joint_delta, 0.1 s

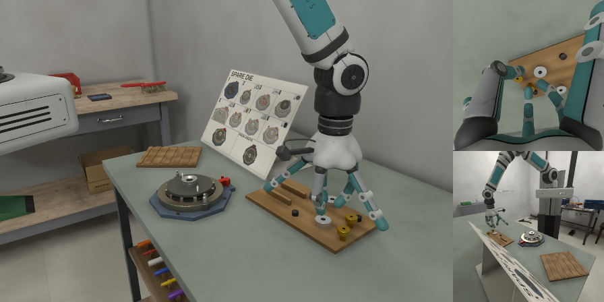R joints 42 53 92 0 35 -38, 481 -383 83, 0 1 -100, 100 -9 0, 33, tips 0 -25 146, 113 -36 129, 15 20 147, -15 20 147, -113 -37 129. Torso joints 856. Base. Camera -108 -552 433, 76 53 -37, 56 -83 -3

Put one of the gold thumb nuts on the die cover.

R521544438496515482499t500501500i501500500m500500500r500500500l501500500 B500500500
